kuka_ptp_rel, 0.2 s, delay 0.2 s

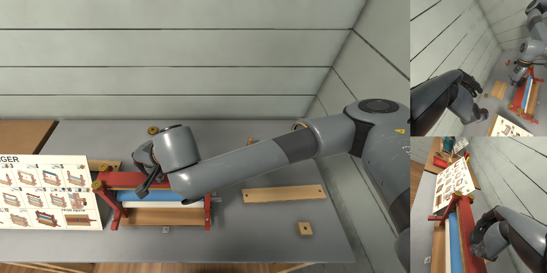R joints 71 34 -86 126 36 -65 67, 389 140 294, 0 0 -100, 64 77 0, 30, tips 15 23 123, 26 70 124, 6 69 124, -14 43 56. L joints 87 137 -55 129 140 -72 -14, 376 349 608, 1 0 -100, -82 57 -1, 37, tips 17 -20 124, 26 -74 125, 6 -74 125, -13 -40 67. Torso joints 781. Base. Head 0 50. Camera 127 -1 771, 64 0 -77, 0 -100 0

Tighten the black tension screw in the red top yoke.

R: PTP_REL {A1 -1.02, A2 -5.45, A3 0.64, A4 -2.76, A5 -0.45, A6 -11.11, A7 10.88}
R: GRIP(14.5)
L: PTP_REL {A1 0.01, A2 0.05, A3 -0.03, A4 0.06, A5 0.01, A6 0.04, A7 -0.01}
L: GRIP(37.4)
